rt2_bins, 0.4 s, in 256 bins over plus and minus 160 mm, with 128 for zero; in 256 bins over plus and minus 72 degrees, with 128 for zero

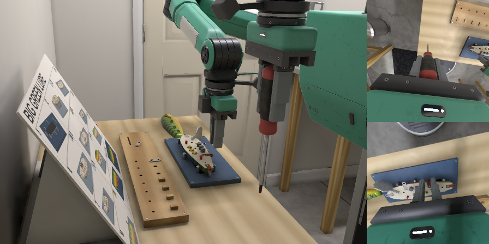R 450 -18 53, 0 0 -100, 1 100 0, 15. L 485 277 230, -1 0 -100, 0 -100 0, 29. Base. Camera 747 725 387, -26 -90 -34, -96 27 3

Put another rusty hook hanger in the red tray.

0 129 128 109 128 128 128 220 128 128 128 128 128 128 212 128 128 128
